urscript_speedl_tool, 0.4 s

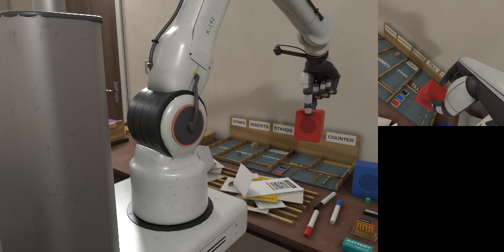R 428 206 1019, 1 100 1, 56 -1 83, 28, tips 21 33 176, 21 101 178, 9 64 89, -14 61 79, -31 59 72. Base. Camera 470, 0 25 97, 100 2 0

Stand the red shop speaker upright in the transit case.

speedl(in_tool([0.238, -0.052, 0.001, -0.01, -0.01, 0.03]), a=5)
rq_move(231)
set_thumb([0.000, 0.000, 0.000])
set_index([0.000, 0.000, 0.000])
set_middle([0.000, 0.000, 0.000])
set_ring([0.000, 0.000, 0.000])
set_little([0.000, 0.000, 0.000])
set_base([0.000, 0.000, 0.000])
